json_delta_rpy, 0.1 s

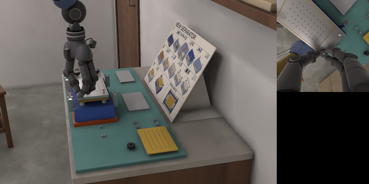R 584 -79 135, 0 -1 -100, 64 -77 0, 13, tips 0 -18 176, 15 17 178, -15 18 178. Base. Camera 577 -1286 650, 15 90 -41, 98 -18 -2

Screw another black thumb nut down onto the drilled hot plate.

{"arm": {"position": {"x": 0.2, "y": 0.3, "z": 0.0}, "rotation": {"roll": -0.1, "pitch": 0.1, "yaw": -10.2}, "grip": 0.00}}
